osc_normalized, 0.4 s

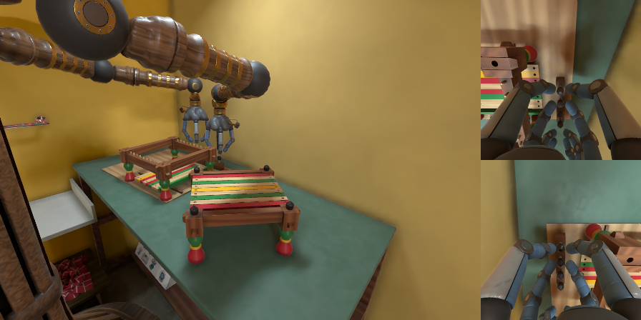R 795 -81 123, -1 0 -100, -58 82 0, 35, tips 0 -27 179, 28 0 179, 0 28 179, -28 0 179. L 825 83 146, 0 0 -100, 82 58 0, 36, tips 0 28 179, 27 0 179, 0 -28 179, -28 0 179. Base. Camera -201 -662 517, 85 39 -37, 43 -90 3

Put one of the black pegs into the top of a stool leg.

[-0.002, 0.005, -0.037, 0.000, 0.000, 0.000, 0.64, 0.000, 0.000, 0.000, 0.000, 0.000, 0.000, 0.000, 0.000, 0.000, 0.000, 0.000, 0.000, 0.000, 0.000, 0.000, 0.000, 0.000, 0.000, 0.63, 0.000, 0.000, 0.000, 0.000, 0.000, 0.000, 0.000, 0.000, 0.000, 0.000, 0.000, 0.000, 0.000, 0.000, 0.000]
